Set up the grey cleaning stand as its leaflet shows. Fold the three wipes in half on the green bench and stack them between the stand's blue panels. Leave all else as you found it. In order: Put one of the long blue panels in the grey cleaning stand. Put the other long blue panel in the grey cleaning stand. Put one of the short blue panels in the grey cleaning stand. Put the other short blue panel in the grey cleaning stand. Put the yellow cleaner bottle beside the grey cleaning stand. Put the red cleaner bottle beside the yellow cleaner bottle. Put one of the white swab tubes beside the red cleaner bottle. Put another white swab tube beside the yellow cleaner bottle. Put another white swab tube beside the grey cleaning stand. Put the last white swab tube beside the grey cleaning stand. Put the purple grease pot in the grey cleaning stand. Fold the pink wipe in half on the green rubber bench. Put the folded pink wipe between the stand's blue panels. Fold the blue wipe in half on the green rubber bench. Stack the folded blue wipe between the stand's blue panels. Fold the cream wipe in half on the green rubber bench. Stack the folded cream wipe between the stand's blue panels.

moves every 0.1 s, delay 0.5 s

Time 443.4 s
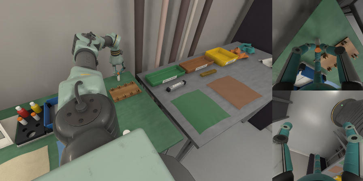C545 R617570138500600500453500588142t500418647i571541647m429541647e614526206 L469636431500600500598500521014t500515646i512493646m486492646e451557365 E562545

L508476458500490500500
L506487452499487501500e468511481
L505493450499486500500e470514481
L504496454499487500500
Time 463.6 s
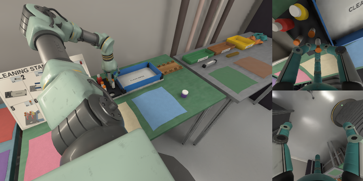C545 R617570139500600500453500588142t500418647i571541647m429541647e614526206 L463629402501600499587500550014t500516646i511494646m486492646e428534352 E562545

L499504498m512509493
hold
hold
L500499499
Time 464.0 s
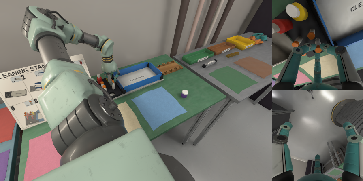C545 R617570139500600500453500588142t500418647i571541647m429541647e614526206 L463632402502600499587499550014t500516646i511494646m486492646e429535353 E562545

hold
hold
hold
L499499498
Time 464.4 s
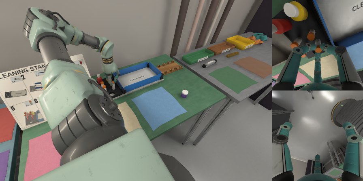C545 R617570139500600500453500588142t500418647i571541647m429541647e614526206 L463633402502600499587499550014t500516646i511494646m486492646e429536353 E562545

L499500498
L499501498
L500502499
L500503499
L500503499
L499502499
L499501499
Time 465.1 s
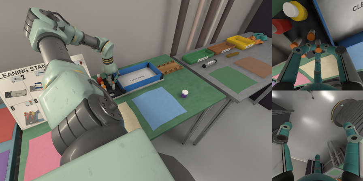C545 R617570139500600500453500588142t500418647i571541647m429541647e614526206 L463634402502600499587499550014t500516646i511494646m486492646e429536353 E562545

Li488507493m513507493
hold
hold
Lt500495498i494504497m507504497
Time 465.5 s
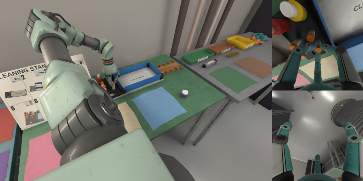C545 R617570139500600500453500588142t500418647i571541647m429541647e614526206 L463636402502600499587499550014t500516646i511494646m486492646e430537354 E562545

Lt500501500i499500500m500501500
Lt500502500i501499500m499500500
Lt500503500i502499500m498499500
L500499498t500503500i503498500m497498500
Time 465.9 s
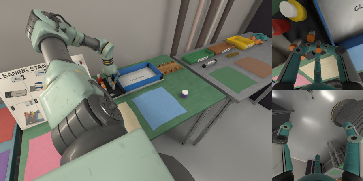C545 R617570139500600500453500588142t500418647i571541647m429541647e614526206 L463636402502600499587499550015t500517646i511494646m486492646e430537354 E562545

Lt500507500i509494500m494496500
Lt500505500
hold
hold
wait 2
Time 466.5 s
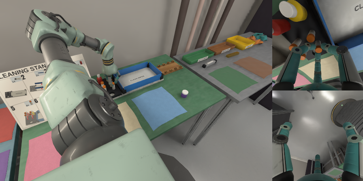C545 R617570139500600500453500588142t500418647i571541647m429541647e614526206 L463636402502600499587499550021t500520646i514492647m483491646e430537354 E562545

L499492499t500509501i508496500m493496500
L499486499t500512501i511494500m490494500
L499478499
L501476498t500505500
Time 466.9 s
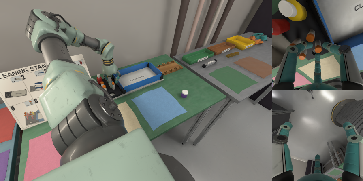C545 R617570139500600500453500588142t500418647i571541647m429541647e614526206 L463636402502600499587499550034t500525646i521487647m478488647e430537354 E562545

L508478498500502500500
L517482497500504500500
L534486495500507501500
L549488494500508501500e513516513
L562490492500508501500
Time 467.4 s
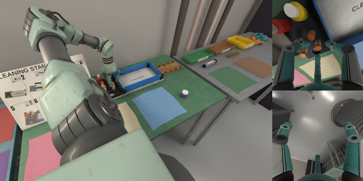C545 R617570138500600500453500588142t500418647i571541647m429541647e614526206 L463631402502600499587499550055t500536647i531482647m469483647e429534352 E562545

L566492492501508500500
L563495492501508500500
L558497493501508500500
L554499493500507500500
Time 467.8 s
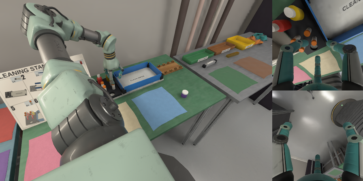C545 R617570139500600500453500589142t500418647i571541647m429541647e614526206 L473625401501600499590500543058t500537647i532481647m468482647e431534354 E562545

L553500493500507500500
L553501493500507500500
L554501493500507500500
L555501492500507500500
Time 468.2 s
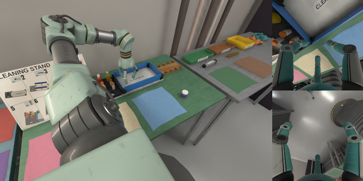C545 R617570139500600500453500588142t500418647i571541647m429541647e614526206 L493623399500600500594500535058t500537647i532481647m468482647e439547360 E562545

L555502492501507500500
L554502492501508500500
L553503493501508500500e553511505
L552503493500508500500e551505503
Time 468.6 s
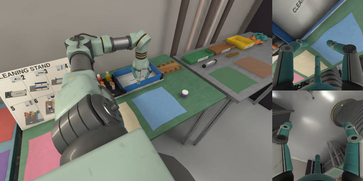C545 R617570138500600500453500588142t500418647i571541647m429541647e614526206 L513624397500600499596500527058t500537647i532481647m468482647e452566365 E562545

L552504494500507499500e551500502
L552505493500507499500e552498500
L552507493501506500500e553498497
L551509493501506500500e554499494
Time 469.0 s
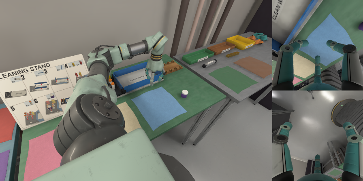C545 R617570138500600500453500588142t500418647i571541647m429541647e614526206 L532625394500600500598500518058t500537647i532481647m468482647e470575368 E562545

L551513493501506500500e555501490
L550516494500506499500e556502487
L549518494500506499500
L540516495500505499500
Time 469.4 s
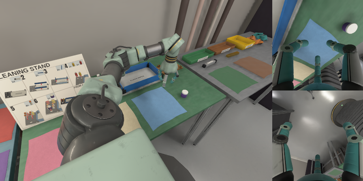C545 R616570138500600500453500588142t500418647i571541647m429541647e614526206 L554627392500600499600500508058t500537647i532481647m468482647e488574368 E562545

L530512495501504500500
L516507497
hold
L500499499
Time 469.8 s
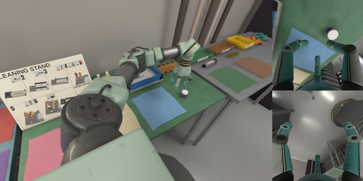C545 R616570138500600500453500588142t500418647i571541647m429541647e613526206 L570632391500600499600500501058t500537647i532481647m468482647e506574364 E562545

L498498499500500499500
hold
hold
hold
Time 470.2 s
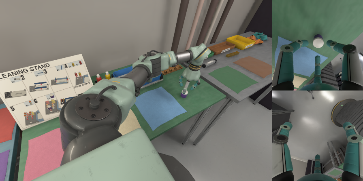C545 R616571138500600500453500588142t500418647i571541647m429541647e613526206 L580637389499600500600501497058t500537647i532481647m468482647e515575360 E562545

L500505500
L499512500
L499518500
L499517500
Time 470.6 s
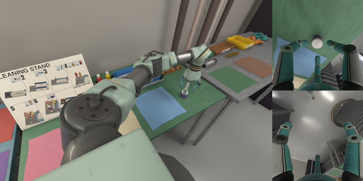C545 R616570138500600500453500589142t500418647i571541647m429541647e613526206 L580637389500600500600500497058t500537647i532481647m468482647e515575360 E562545

L499511500
hold
hold
hold
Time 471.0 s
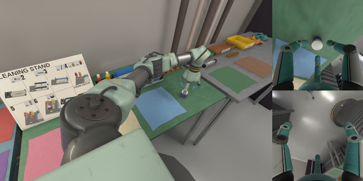C545 R616570138500600500453500588142t500418647i571541647m429541647e613526206 L580641390500600500600500497058t500537647i532481647m468482647e516577359 E562545

hold
hold
hold
hold
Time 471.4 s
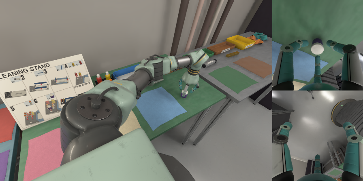C545 R616570138500600500453500588142t500418647i571541647m429541647e613526206 L580644390500600500600500497058t500537647i532481647m468482647e517579358 E562545

hold
Lt500494500i495503500m504502500
hold
Lt500494500m504502500
Lt500494500i495503500m504502500
Lt500494500i495503500m504502500
Lt500494500m504502500
Lt500494500i495503500m504503500
Lt500494500i495503500m504503500
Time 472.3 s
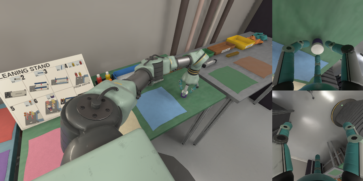C545 R616570138500600500453500588142t500418647i571541647m429541647e613526206 L580644390500600500600500497047t500530647i528484647m472484647e517579358 E562545

Lt500497500i495503500m504503500
L498499499t500497498i496502498m504502498
L498499499t500492496i490506495m510506496
Lt500487494i485509492m516509493
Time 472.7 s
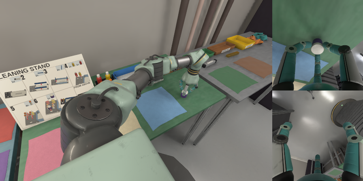C545 R616570138500600500453500588142t500418647i571541647m429541647e613526206 L580644390500600500600500497035t500523647i522487647m476486647e517579358 E562545

Lt500486494i484510492m517509492
hold
hold
Li484509492
Lm516510492
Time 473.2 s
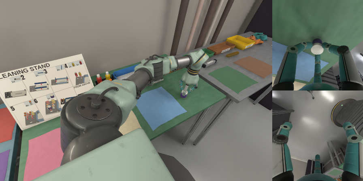C545 R616570138500600500453500588142t500418647i571541647m429541647e613526206 L580644390500600500600500497031t500522646i521488646m478487646e517579359 E562545

hold
hold
L499493499
L499487499
L499480499
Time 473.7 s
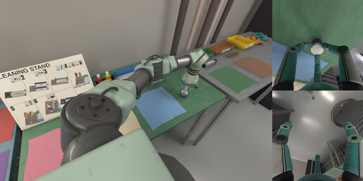C545 R616570138500600500453500588142t500418647i571541647m429541647e613526206 L580644390500600500600500497031t500521646i521488646m478487646e517579358 E562545

L497476498
L491475497
L481476496
L466478495
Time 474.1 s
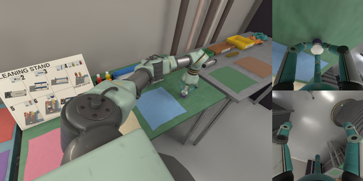C545 R616570138500600500453500588142t500418647i571541647m429541647e613526206 L580643390500600500600500497031t500521646i520488646m478487646e516578359 E562545

L452479493
L441482492
L436485490
L438488491
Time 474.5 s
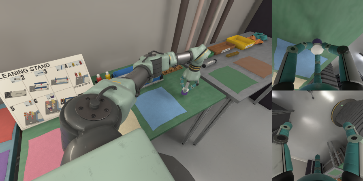C545 R616570138500600500453500588142t500418647i571541647m429541647e613526206 L579636390500600500600500497031t500521646i520488646m478487646e512574362 E562545

L442490492e446495504
L446492492
L446493492
L445494491
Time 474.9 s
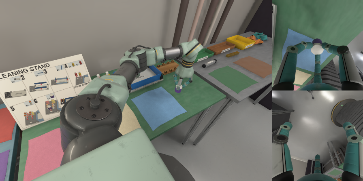C545 R616570138500600500453500588142t500418647i571541647m429541647e613526206 L562629388500600500600500497031t500521646i520488646m478487646e490572368 E562545

L444494492
L443495492
L443495492
L444495493
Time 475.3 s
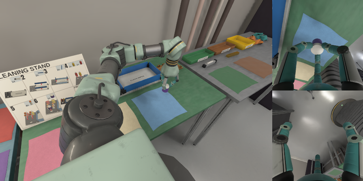C545 R616570138500600500453500589142t500418647i571541647m429541647e614526206 L539626385500600500600500497031t500521646i520488646m478487646e470569369 E562545

L446495494
L447496495
L449497496
L451497498
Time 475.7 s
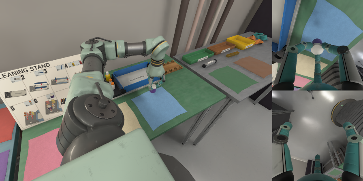C545 R616570138500600500453500588142t500418647i571541647m429541647e614526206 L522624383500600500600500497031t500521646i520488646m478487646e450561365 E562545

L453498500
L453498502
L453500504
L452500507
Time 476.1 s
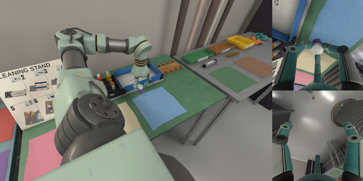C545 R617570139500600500453500589142t500418647i571541647m429541647e614526206 L503623381500600500600500497031t500521646i520488646m478487646e435548359 E562545

L453502509
L457503510e486491486
L462504509e488498489
L472505508e493500494
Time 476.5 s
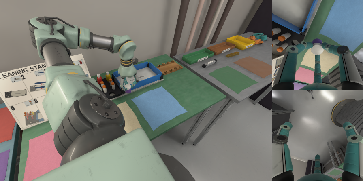C545 R617570139500600500453500588142t500418647i571541647m429541647e614526206 L484623382500600500600500497031t500521646i520488646m478487646e426538351 E562545

L481507507
L489511506
L493514504
L496514502
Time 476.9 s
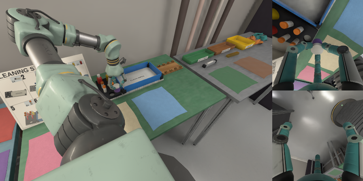C545 R617570139500600500453500588142t500418647i571541647m429541647e614526206 L470625385500600500600500497031t500521646i520488646m478487646e420534345 E562545

L498512501
hold
hold
hold
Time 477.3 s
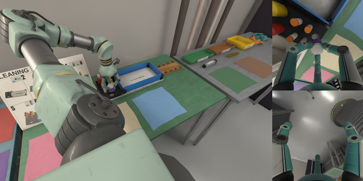C545 R617570139500600500453500588142t500418647i571541647m429541647e614526206 L463628388500600500600500497031t500521646i520488646m478487646e419535345 E562545

hold
hold
hold
hold
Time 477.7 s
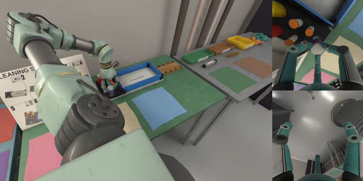C545 R617570139500600500453500588142t500418647i571541647m429541647e614526206 L462633389500600500600500497031t500521646i520488646m478487646e420536346 E562545

L500499498
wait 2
L500498499
hold
L500498499
hold
L500500499
L500503499
L499506500
L499507500499500500500
L499507499
L500506499
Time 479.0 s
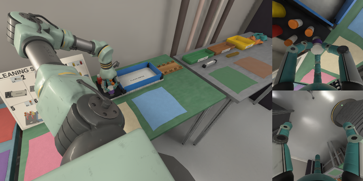C545 R617570139500600500453500588142t500418647i571541647m429541647e614526206 L463633389500600500600500497031t500521646i520488646m478487646e420537346 E562545

L499505499
L499504499
L499503498
L500503498
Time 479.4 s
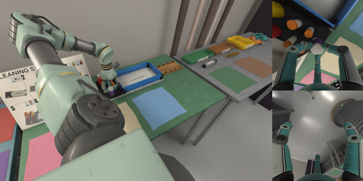C545 R617570139500600500453500588142t500418647i571541647m429541647e614526206 L463635389500600499600500497031t500521646i520488646m478487646e421538348 E562545

hold
L500500499
L500499499
hold
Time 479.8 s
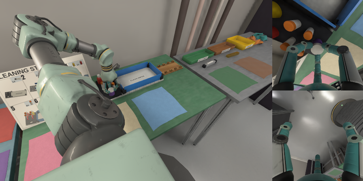C545 R617570139500600500453500588142t500418647i571541647m429541647e614526206 L462638389500600499600500497031t500521646i520488646m478487646e422539348 E562545

hold
hold
L499499499
L499500499
L499501499
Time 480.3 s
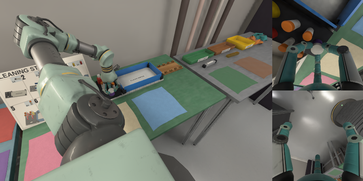C545 R617570139500600500453500588142t500418647i571541647m429541647e614526206 L463639389500600499600500497031t500521646i520488646m478487646e422539349 E562545

L500502498
L500503498
L500503499
L499502499
L499501499
hold
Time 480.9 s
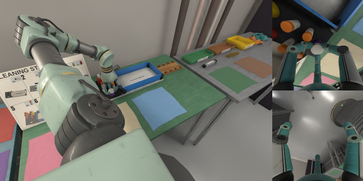C545 R617570139500600500453500588142t500418647i571541647m429541647e614526206 L463640389500600499600500497031t500521646i520488646m478487646e422539349 E562545

hold
Lt500491496i488507495m513508494
Lt500497499i496502499m504503499
Lt500501500i501500500m499500500
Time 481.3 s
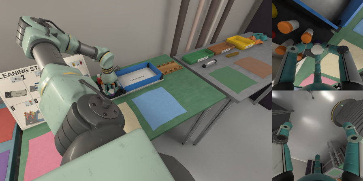C545 R617570139500600500453500588142t500418647i571541647m429541647e614526206 L463641389500600499600500497031t500521646i520488646m478487646e423540349 E562545

Lt500502500i502499500m498499500
Lt500503500i503498500m498498500
Lt500504500i503498500m497498500
Lt500508500i505497500m495497500
Lt500506500i503498500m498499500
Li502499500
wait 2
L500494499t500498500i498501500m502501500
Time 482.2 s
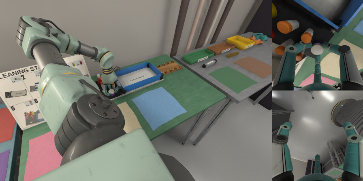C545 R617570139500600500453500588142t500418647i571541647m429541647e614526206 L463641389500600499600500497040t500526647i524486647m474485647e423540349 E562545

L500489499t500494498i493504498m507504498
L499481499t500498500i498501500m502501500
L499476498t500494499i493504498m507504498
L500471498t500502501i501499501m499499501e493492492
L501468498t500501501i502499501
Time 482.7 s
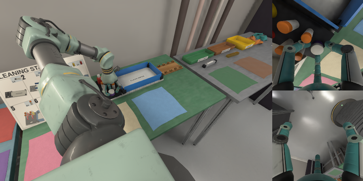C545 R617570139500600500453500588142t500418647i571541647m429541647e614526206 L463641389500600499600500497046t500531647i527485647m473484647e423540349 E562545

L508464495500497500500
L517461490500495500500
L530459483501493500500
L539460479501492500500
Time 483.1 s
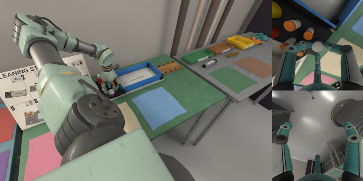C545 R617570139500600500453500588142t500418647i571541647m429541647e614526206 L463635389500600499600500497034t500526646i521488645m478487645e421537347 E562545

L542465478501492499500
L542470478501492497500e506505507
L541474479501492495500
L541476480501492495500
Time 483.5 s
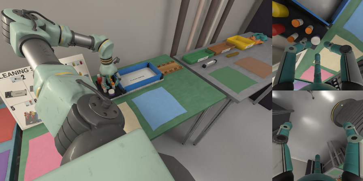C545 R617570139500600500453500589142t500418647i571541647m429541647e614526206 L466623387500600499600500501040t500528647i524486647m476486647e420533344 E562545

L542477480501492495500
L544478479501492495500
L545478479501492495500
L546479479501492495500
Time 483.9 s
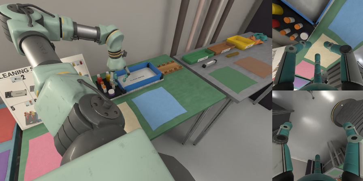C545 R617570139500600500453500588142t500418647i571541647m429541647e614526206 L481611380502600501599498510040t500528647i524486647m476486647e421533346 E562545

L547480479501492495500
L548482478501492495500
L549484478502492494500
L550486478502492494500
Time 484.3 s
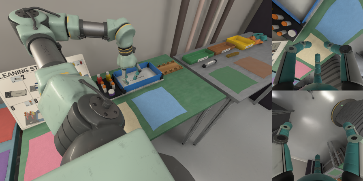C545 R617570139500600500453500588142t500418647i571541647m429541647e614526206 L497603373508600503598492520040t500528647i524486647m476486647e426537351 E562545

L552487478502492495500e565549527
L554489478501492495500e572542522
L556490477501492495500e574528516
L555493477501492495500e567515511
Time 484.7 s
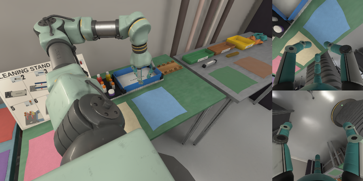C545 R617570139500600500453500588142t500418647i571541647m429541647e614526206 L514596366513599505594486530040t500528647i524486647m476486647e438548361 E562545

L547494480501494496500e556502506
L535497485501495497500e540497503
L519497491
hold
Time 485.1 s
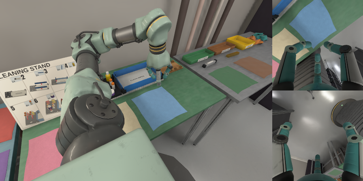C545 R617570139500600500453500588142t500418647i571541647m429541647e614526206 L533592359519598509590479539040t500528647i524486647m476486647e462562368 E562545

L500499499
hold
hold
hold
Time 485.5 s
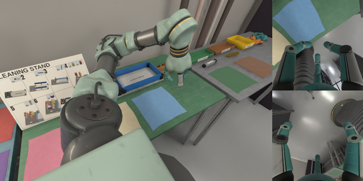C545 R616570138500600500453500588142t500418647i571541647m429541647e613526206 L549591353523597512585475545040t500528647i524486647m476486647e477563370 E562545

hold
B500500502
B498500506
B497501513
